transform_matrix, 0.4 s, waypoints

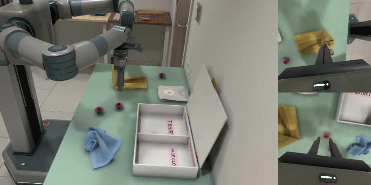R 550 -231 123, 0 0 -100, -1 -100 0, 39. L 517 9 125, -15 0 -99, -99 -5 15, 3. Base. Camera 659 -1222 723, -2 84 -54, 100 4 4
right matrix: 1.000 -0.006 -0.001 0.550 -0.006 -1.000 0.002 -0.231 -0.001 -0.002 -1.000 0.123; gripper: 0.039
left matrix: 0.054 -0.987 -0.154 0.517 -0.999 -0.055 0.000 0.009 -0.008 0.154 -0.988 0.125; gripper: 0.003
base: 0.000 0.000 0.000

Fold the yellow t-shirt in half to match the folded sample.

right matrix: 1.000 -0.006 -0.001 0.550 -0.006 -1.000 0.003 -0.231 -0.001 -0.003 -1.000 0.123
left matrix: 0.059 -0.975 -0.213 0.566 -0.998 -0.061 0.003 0.011 -0.016 0.212 -0.977 0.122
